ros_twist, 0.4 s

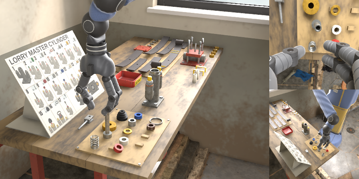R 908 163 141, -1 -2 -100, -93 36 1, 33, tips 0 -29 177, 15 27 178, -15 27 178. Base. Camera 775 1106 629, 2 -91 -41, -100 -3 2

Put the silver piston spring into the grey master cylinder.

twist: {linear: {x: 0.052, y: 0.091, z: -0.115}, angular: {x: 0.00, y: 0.01, z: 0.02}}
gripper: {position: 0.033}
thumb: {thumb_x: 0.000, thumb_y: 0.000, thumb_z: 0.000}
index: {index_x: 0.000, index_y: 0.000, index_z: 0.000}
middle: {middle_x: 0.000, middle_y: 0.000, middle_z: 0.000}
cmd_vel: {linear: {x: 0.000, y: 0.000}, angular: {z: 0.000}}
